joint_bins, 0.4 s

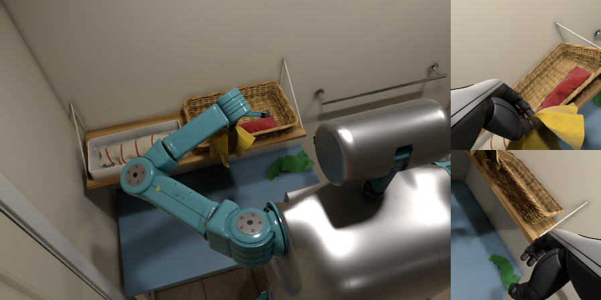R joints 36 48 -52 133 32 -81 47, 380 -159 428, 0 0 -100, 95 33 0, 44, tips 15 17 124, 21 76 125, 4 77 125. L joints 78 45 -59 126 60 -102 68, 425 173 608, 0 0 -100, -100 2 0, 0, tips 16 -42 122, 22 -57 124, 3 -56 124. Torso joints 603. Base. Camera -244 346 1386, 60 -14 -79, -27 -96 -3

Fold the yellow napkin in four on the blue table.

128 128 128 128 128 127 128 117 128 128 128 128 128 128 128 128 128 121 134 132 131 127 138 129 0 128 128 128 128 128 128 128 128 128 128 128 128 128
